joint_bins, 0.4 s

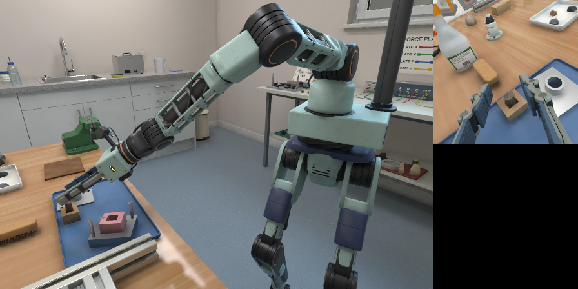R joints 5 75 -45 87 -7 -25 -124, 633 -489 88, 57 -64 -51, -74 -67 0, 50. Torso joints 370. Camera 915 176 447, -77 -53 -36, -56 83 -2

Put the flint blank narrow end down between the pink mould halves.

128 138 127 123 135 126 129 92 128
